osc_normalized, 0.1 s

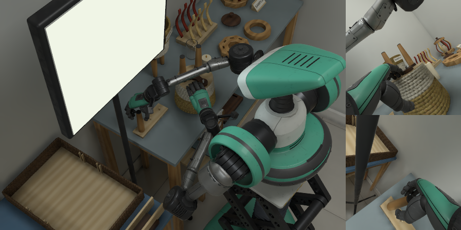R 555 170 101, -1 0 -100, 87 50 -1, 43, tips 15 18 124, 21 76 125, 4 76 125, -12 76 122, -28 77 109. L 442 -78 115, 64 -42 -65, -59 28 -76, 78, tips 15 0 124, 21 -93 125, 4 -94 125, -12 -94 121, -28 -95 107. Base. Camera -351 832 1506, 45 -43 -78, -72 -69 -4

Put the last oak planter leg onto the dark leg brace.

[0.000, 0.000, 0.000, 0.000, 0.000, 0.000, 0.26, -0.003, 0.008, 0.000, 0.000, -0.006, 0.000, 0.000, -0.012, 0.000, 0.000, -0.016, 0.000, 0.000, -0.022, 0.000, 0.000, 0.000, 0.000, 0.000, 0.000, 0.000, -0.32, 0.000, 0.000, 0.000, 0.000, 0.000, 0.000, 0.000, 0.000, 0.000, 0.000, 0.000, 0.000, 0.000, 0.000, 0.000, 0.000, 0.000, 0.000]
